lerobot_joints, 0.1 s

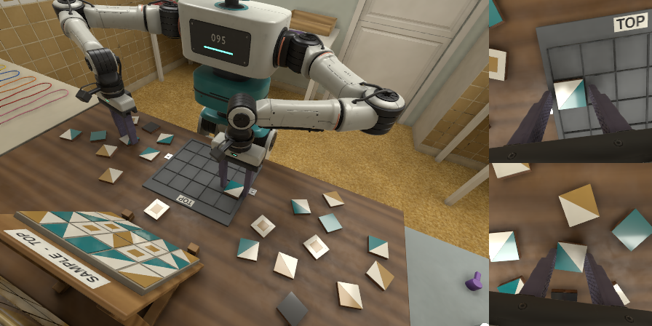R joints 93 56 -100 122 -93 83 -103, 379 -225 19, 0 0 -100, -20 -98 0, 47. L joints 88 50 -92 116 -93 87 -114, 405 201 27, 0 0 -100, 0 -100 0, 62. Torso joints 345. Base. Camera 792 361 555, -66 -24 -71, -42 90 9
{"right_j1.pos": 92.8, "right_j2.pos": 56.3, "right_j3.pos": -99.6, "right_j4.pos": 122.0, "right_j5.pos": -92.5, "right_j6.pos": 82.9, "right_j7.pos": -102.9, "right_grip.pos": 37, "left_j1.pos": 88.0, "left_j2.pos": 50.2, "left_j3.pos": -92.2, "left_j4.pos": 116.0, "left_j5.pos": -92.9, "left_j6.pos": 87.1, "left_j7.pos": -114.1, "left_grip.pos": 48, "t1.pos": 344.9, "forward.pos": 0.0, "left.pos": 0.0, "turn_left.pos": 0.0}

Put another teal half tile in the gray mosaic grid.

{"right_j1.pos": 92.9, "right_j2.pos": 56.3, "right_j3.pos": -99.5, "right_j4.pos": 122.0, "right_j5.pos": -92.4, "right_j6.pos": 83.1, "right_j7.pos": -102.7, "right_grip.pos": 29, "left_j1.pos": 88.1, "left_j2.pos": 50.2, "left_j3.pos": -92.2, "left_j4.pos": 116.0, "left_j5.pos": -92.9, "left_j6.pos": 87.2, "left_j7.pos": -114.1, "left_grip.pos": 48, "t1.pos": 344.9, "forward.pos": -0.1, "left.pos": 0.0, "turn_left.pos": 0.0}
